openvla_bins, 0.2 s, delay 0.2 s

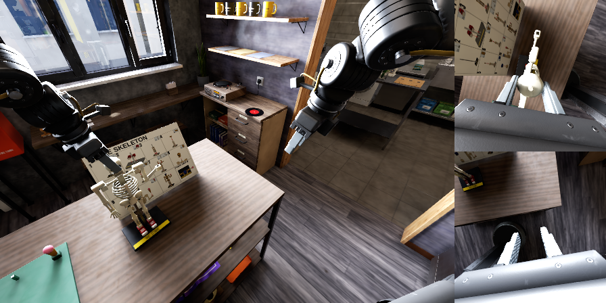R 181 -18 480, -19 63 75, 71 -44 55, 41. L -337 36 526, 18 63 76, 73 43 -53, 47. Base. Camera 730, 0 -78 -63

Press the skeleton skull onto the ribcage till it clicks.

128 128 128 128 128 128 95 128 129 129 128 128 128 85 128 128 128
